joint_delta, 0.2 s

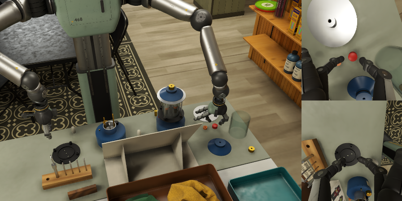R joints 88 52 -124 114 -57 -15 -28, 405 -280 134, 0 0 -100, -100 7 0, 30, tips 0 -25 145, 23 103 129, 0 23 147, -23 103 129. L joints 74 50 -124 58 -54 12 -20, 469 538 43, -15 6 -99, 57 82 -3, 38, tips 0 29 145, 23 -102 129, 0 -27 146, -23 -100 132. Torso joints 903. Base. Camera 1524 -75 1146, -75 19 -63, 26 96 -2

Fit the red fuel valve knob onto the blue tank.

R500500500500500500500501t500500500i500500500m500499500r500500500 L494495500491504503499501t500500500i500500500m500500500r500497497 B500500500
